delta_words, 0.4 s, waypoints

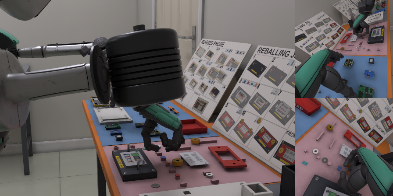R 36 313 805, -7 100 -2, 98 7 17, 5, tips 18 32 106, 18 62 108, 7 43 74, -10 40 66, -22 39 59. L -66 246 1072, 7 96 -29, -79 23 57, 96, tips 15 12 123, 21 -106 124, 4 -106 125, -13 -107 122, -28 -104 102. Base. Camera 335, 0 21 98, 100 0 0

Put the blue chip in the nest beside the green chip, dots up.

R right 5 down 5 away 5 cw 2 tipleft 1 open 1t500500500i500500500m500500499r500500500l500500500 L right 0
